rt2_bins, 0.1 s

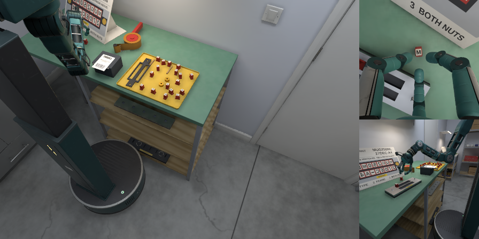R 470 333 974, 37 15 -92, -15 -96 -22, 28, tips 0 -22 153, 19 11 152, -19 11 152. Base. Camera -354 -683 1836, 52 21 -82, 44 -90 5

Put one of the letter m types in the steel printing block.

0 132 128 133 122 149 103 206 128 128 128 128 128 128 128 128 128 128 128 128
